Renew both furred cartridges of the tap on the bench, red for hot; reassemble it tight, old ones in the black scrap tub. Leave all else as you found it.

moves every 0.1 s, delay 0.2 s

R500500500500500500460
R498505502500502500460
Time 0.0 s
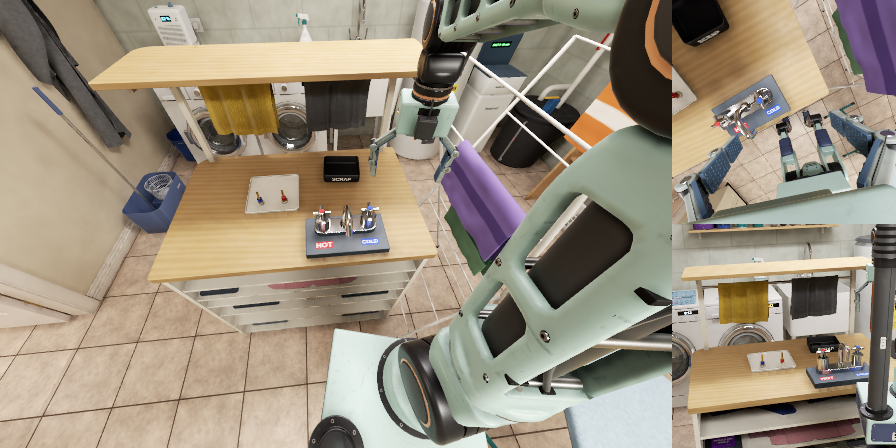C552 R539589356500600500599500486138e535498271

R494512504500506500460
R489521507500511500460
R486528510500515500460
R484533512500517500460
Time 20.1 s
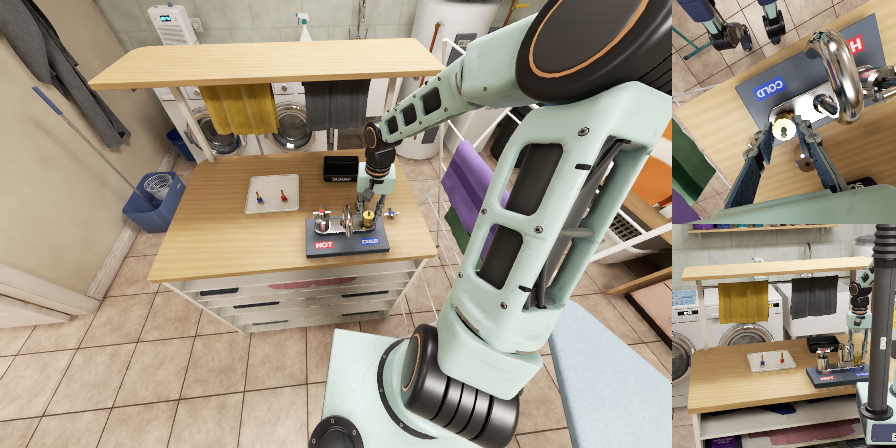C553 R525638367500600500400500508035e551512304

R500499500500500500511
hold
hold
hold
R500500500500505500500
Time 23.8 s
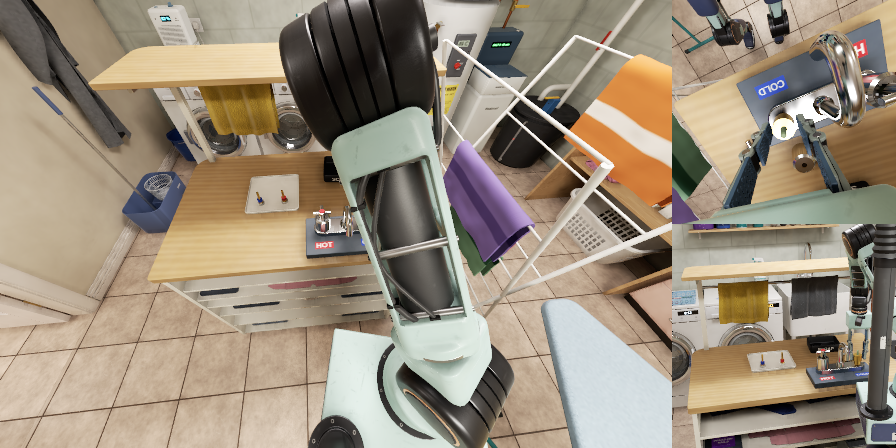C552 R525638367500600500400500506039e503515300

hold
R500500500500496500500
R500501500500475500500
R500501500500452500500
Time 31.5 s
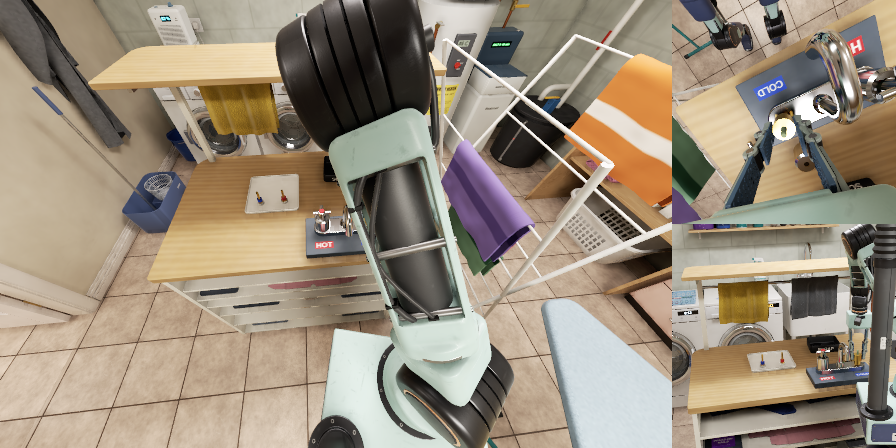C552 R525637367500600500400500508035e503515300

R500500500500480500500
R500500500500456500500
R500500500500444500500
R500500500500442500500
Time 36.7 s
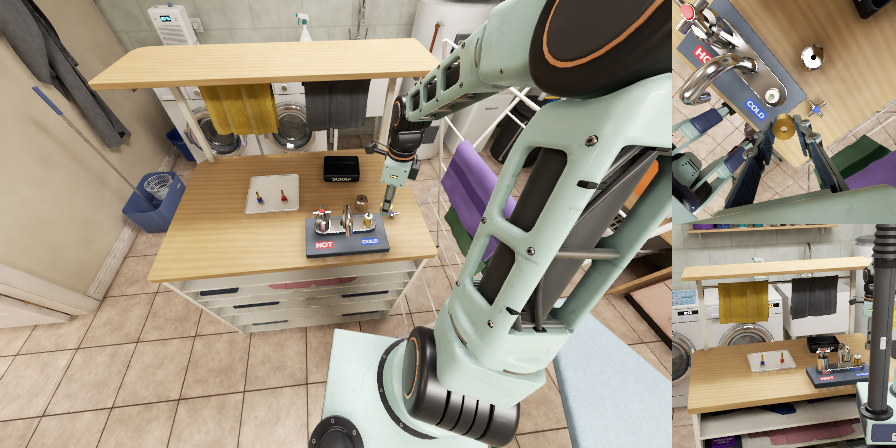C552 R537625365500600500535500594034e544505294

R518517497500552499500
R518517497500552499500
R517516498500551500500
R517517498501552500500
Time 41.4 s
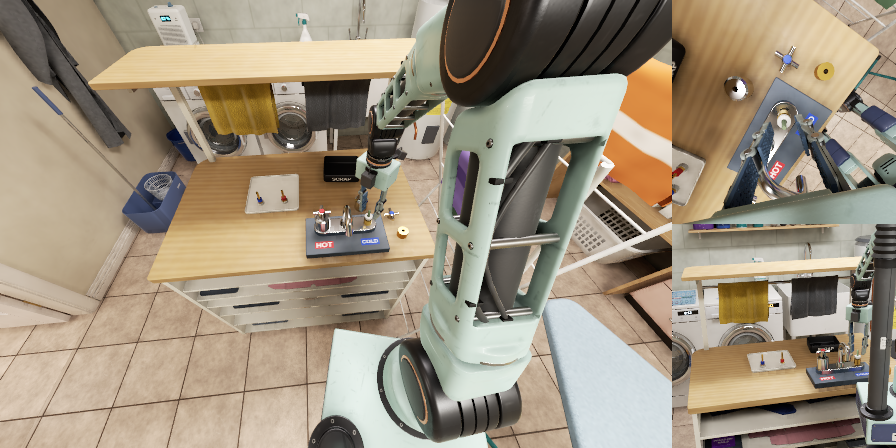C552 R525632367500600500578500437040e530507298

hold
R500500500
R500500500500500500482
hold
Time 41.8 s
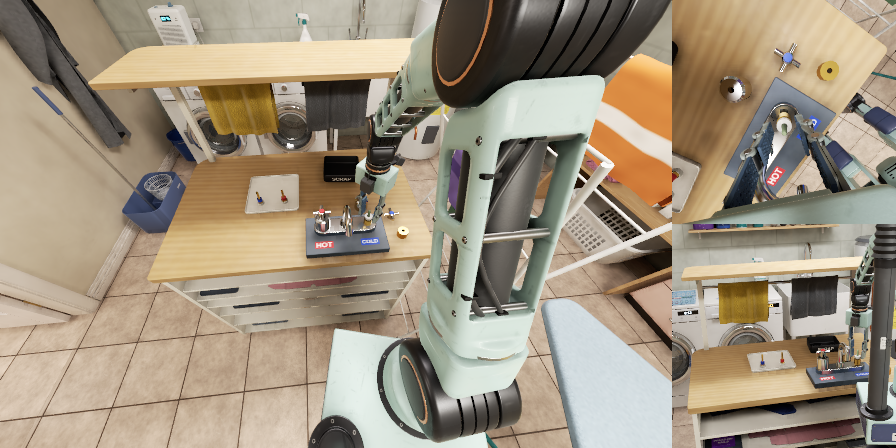C552 R525635367500600500578500437040e530508301

hold
hold
hold
hold
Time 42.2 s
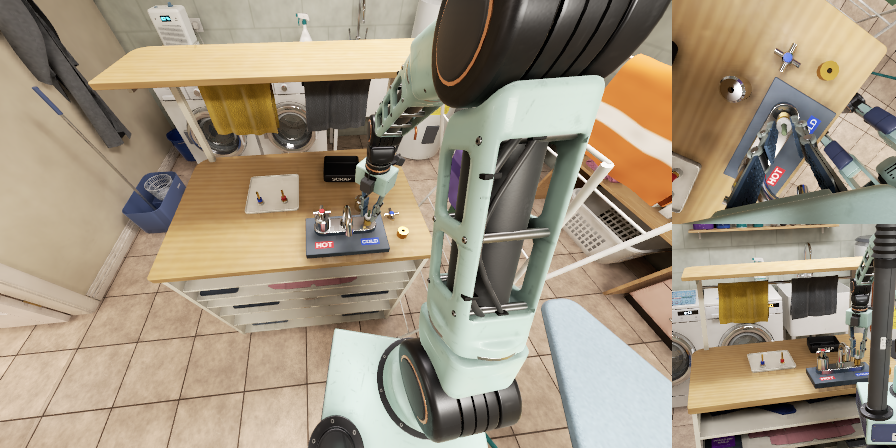C552 R525635367500600500578500437024e530508301

R500500500500500500496
hold
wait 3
R500489500
R500477500
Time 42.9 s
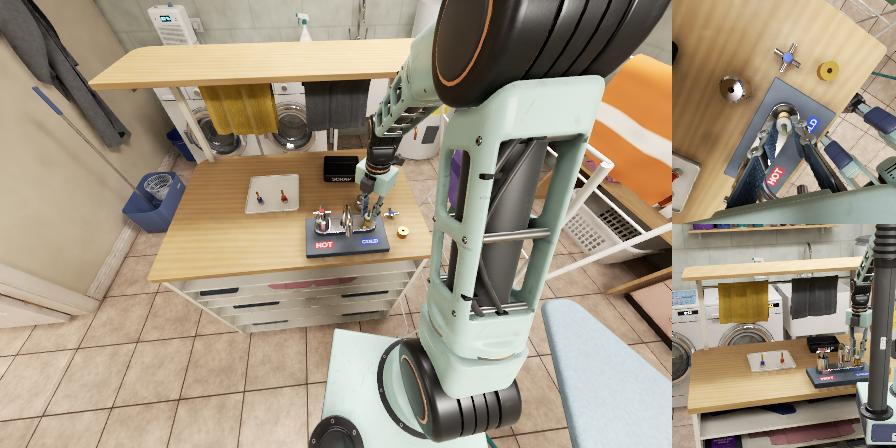C552 R525635367500600500578500437024e530508301

R500467500
R499465502
R493473510
R485488519
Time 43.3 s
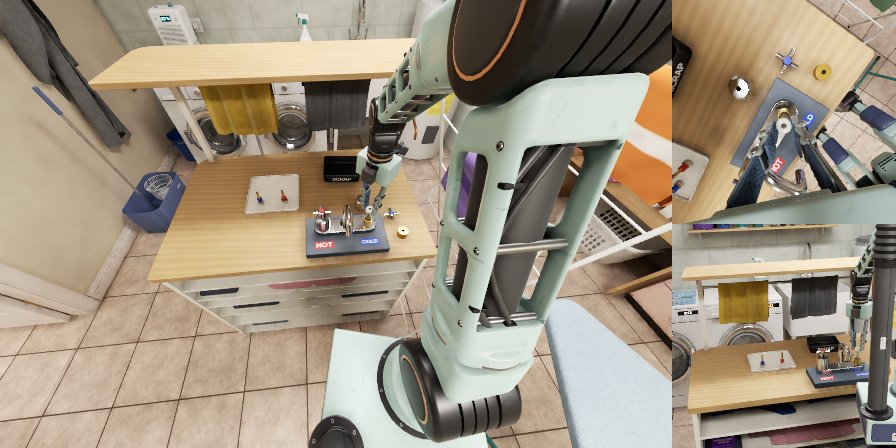C552 R525625367500600500578500438024e530506296

R479511526
R476529530
R476537532
R476537532
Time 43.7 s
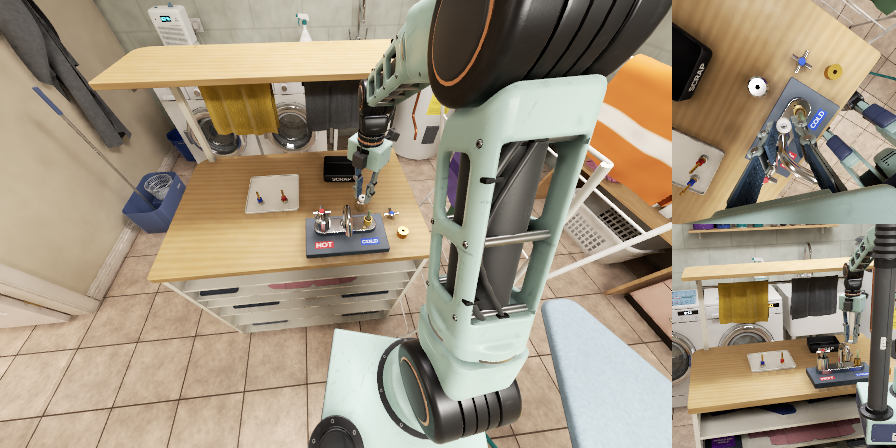C552 R518623376500600499578499438024e528508299

R476538530
R477539528
R485537519
R493535509
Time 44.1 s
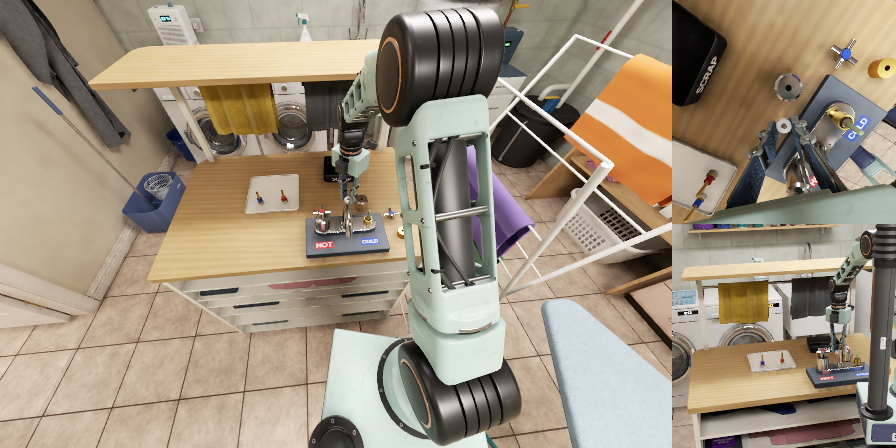C553 R507640389500600499578499437024e522520316

R498527503
R500518500
R501508500
hold
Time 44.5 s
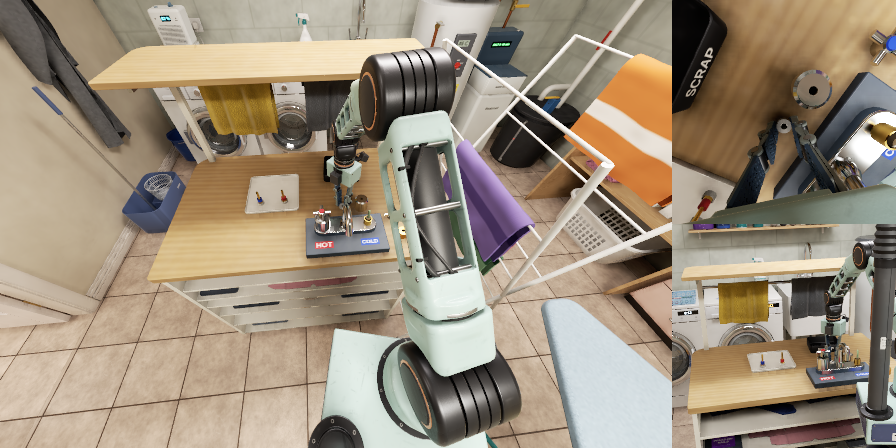C553 R504653393500600500578500437024e519530324

hold
hold
R500500500500500500515
hold
hold
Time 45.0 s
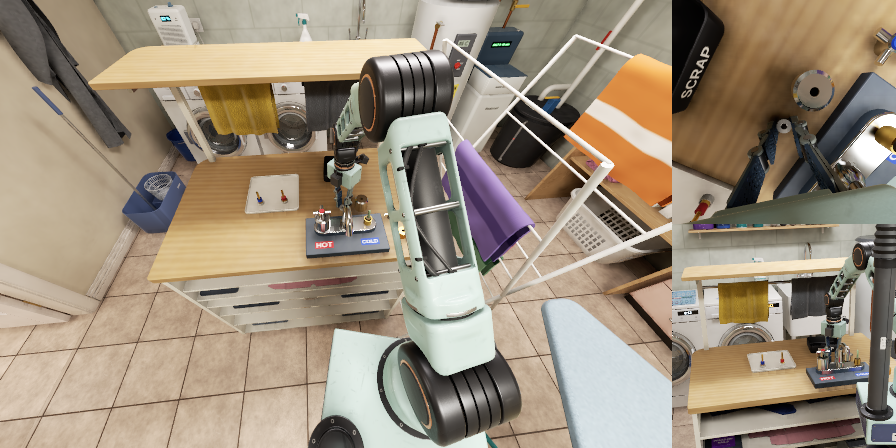C552 R504654393500600500578500437024e519530325

hold
hold
hold
R500490500
R500479499500500500485
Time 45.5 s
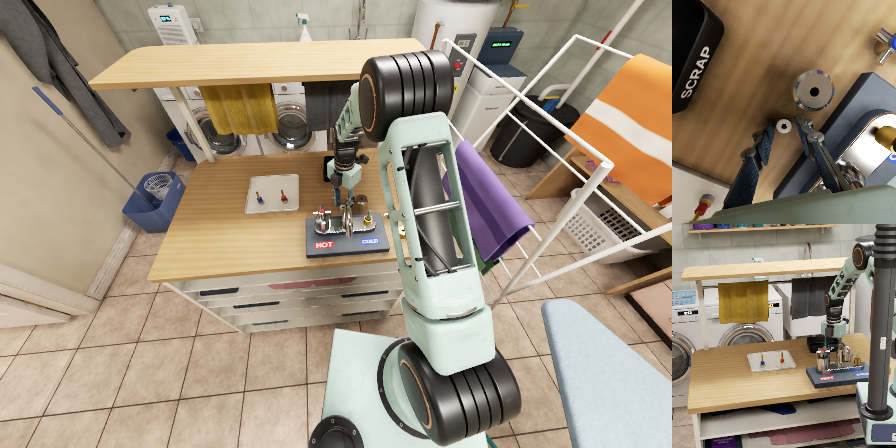C552 R504654393500600500578500437039e519530325

R503467496
R507461490
R515461482
R521465473
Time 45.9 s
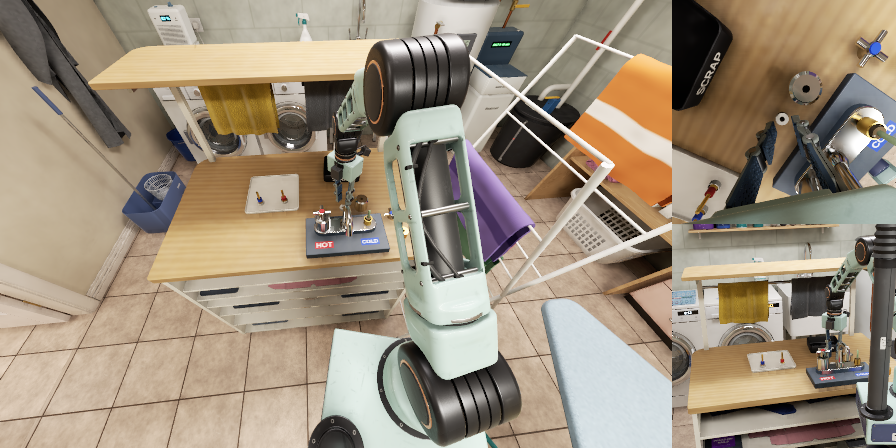C553 R505644391500600500578500437024e520526321

R525470469
R527472467
R527473466
R525477468
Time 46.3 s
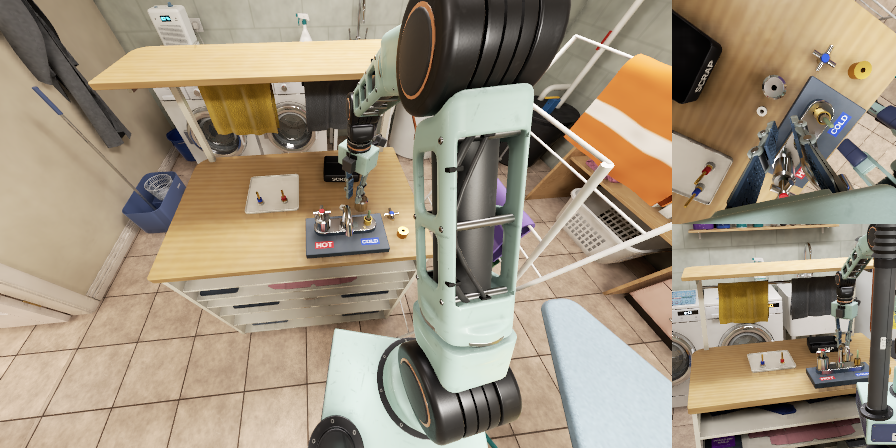C552 R515629380500600501578501437024e525514308

R519489476
R512501485
R505505494
R501502498
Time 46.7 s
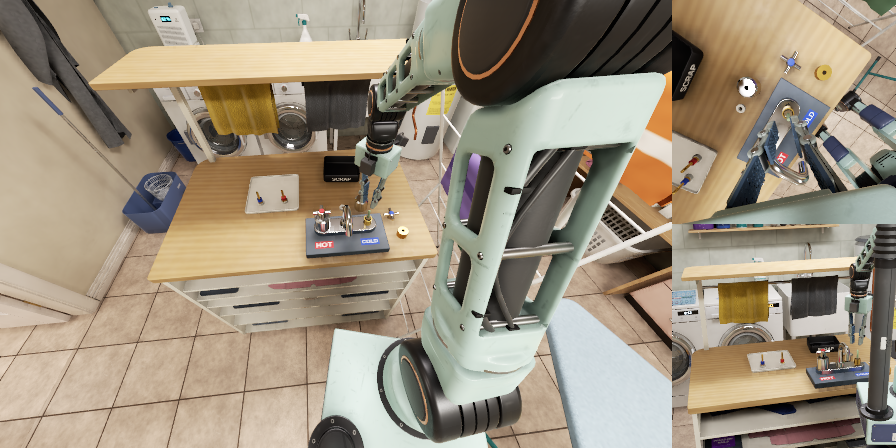C552 R523621369499600501578501438024e530505294

hold
hold
R500507500
R500514500
R500521500
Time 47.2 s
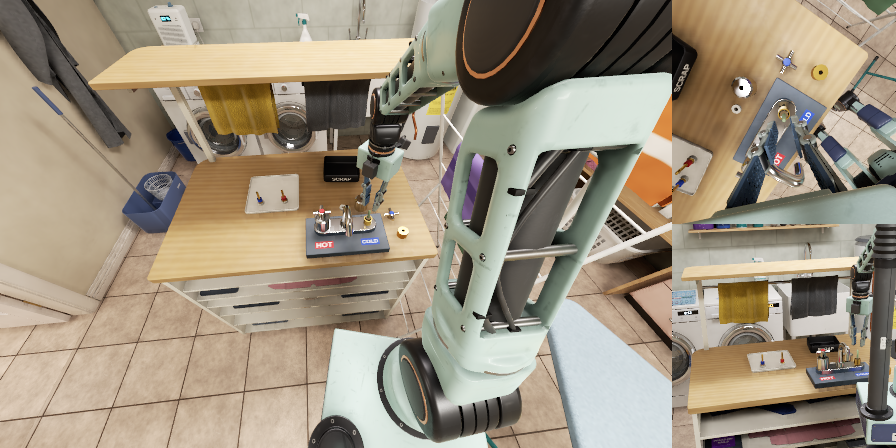C552 R525622367500600500578500437024e531505293

R500524500
R500522500
R500516501
R500508500
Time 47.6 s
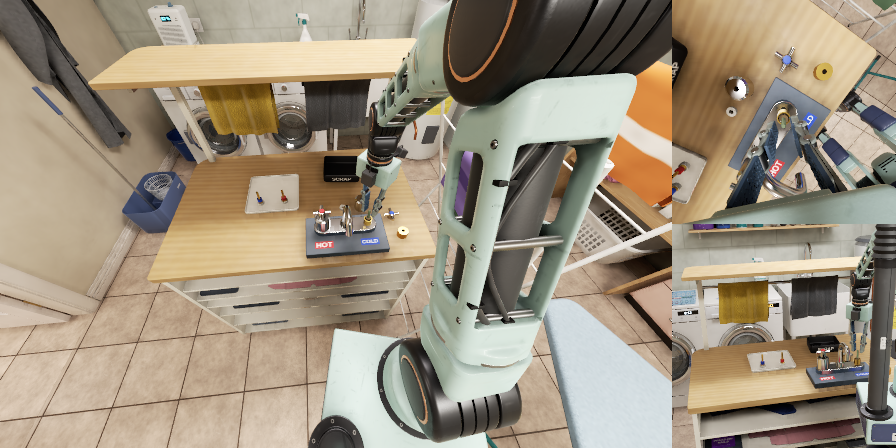C552 R525629367500600500578500437024e530507298

hold
hold
R500500500500500500476
hold
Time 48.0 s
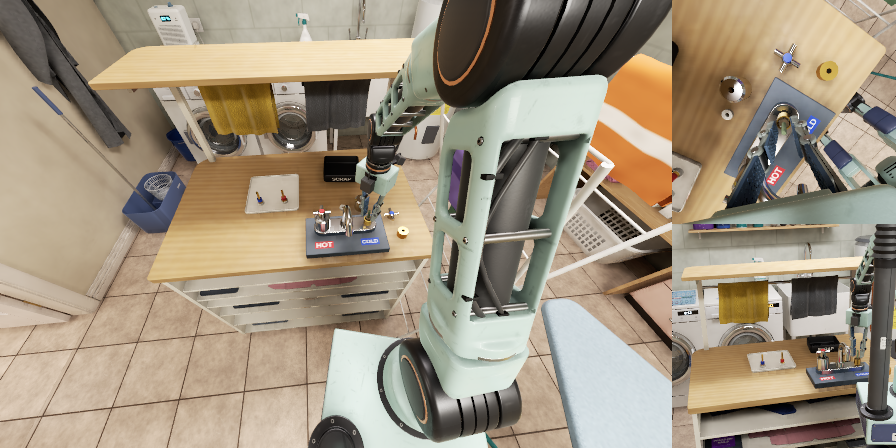C552 R525635367500600500578500437024e530508300

hold
hold
hold
hold
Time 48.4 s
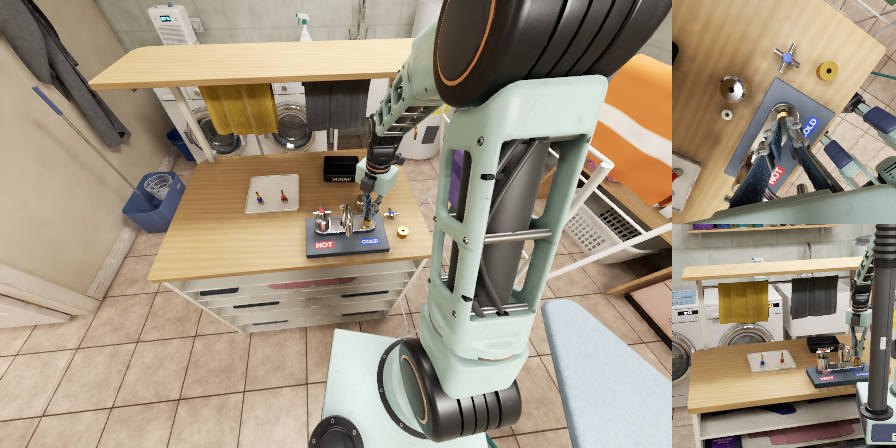C552 R525635367500600500578500437008e530508300

hold
hold
R500495500
R500489500
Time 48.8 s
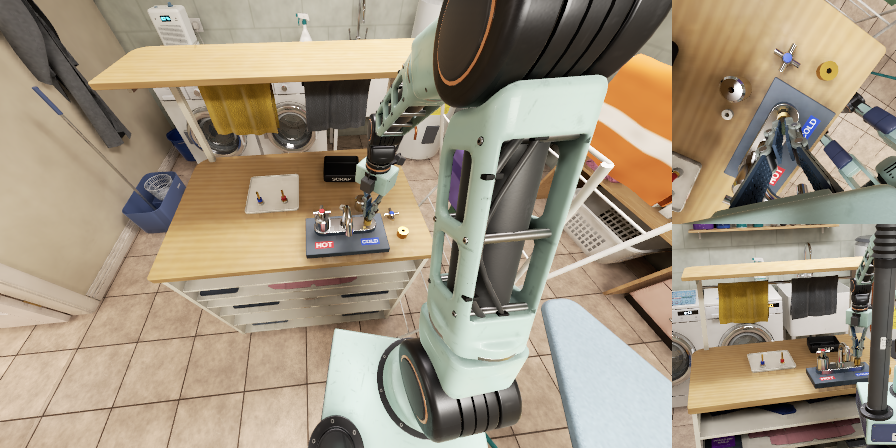C552 R525635367500600500578500437007e530508300

R500483500
R500480500
R500477500
R500480500
